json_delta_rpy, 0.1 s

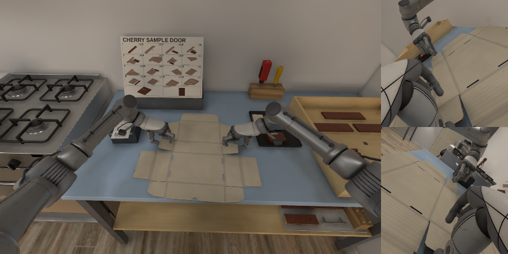R 667 -143 30, 0 25 -97, 1 97 25, 30, tips 14 17 123, 17 80 123, 7 47 80, -11 43 72. L 668 161 31, 0 -25 -97, 0 97 -25, 31, tips 14 -17 123, 17 -81 123, 6 -47 80, -11 -43 71. Base. Camera 138 6 670, 71 5 -70, 7 -100 0

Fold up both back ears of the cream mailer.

{"right": {"position": {"x": 2.6, "y": -0.6, "z": 5.0}, "grip": 0.14, "thumb": {"thumb_x": 0.0, "thumb_y": 1.1, "thumb_z": -0.1}}, "left": {"position": {"x": 2.9, "y": -5.9, "z": 5.1}, "grip": 0.15}}
